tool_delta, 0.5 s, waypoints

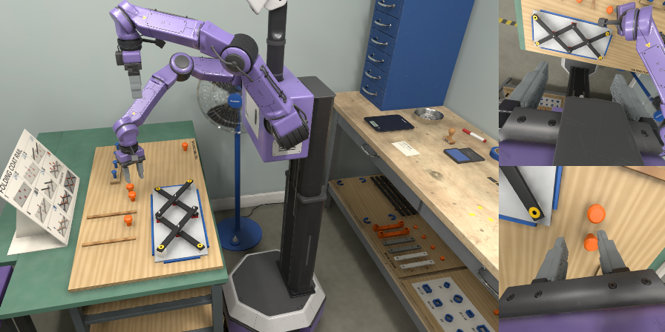R -439 893 1289, 1 100 -1, -79 0 -62, 44. L -342 472 1165, 0 100 0, -24 0 97, 94. Base. Camera 1001, 1 54 84, 100 -2 0

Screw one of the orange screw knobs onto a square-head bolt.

R464513527499499451500 L500500500 B500500500
